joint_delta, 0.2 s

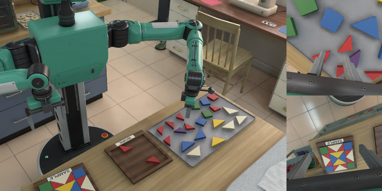R joints 105 56 -86 126 -74 98 -109, 443 -233 1042, 0 0 -100, 0 100 0, 110. L joints 86 75 -96 112 86 -81 -94, 496 423 856, 0 0 -100, 75 -67 0, 41. Torso joints 573. Base. Camera 1350 -375 1853, -67 41 -62, 50 86 4

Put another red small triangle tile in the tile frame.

L491544510459505500407500 B500500500
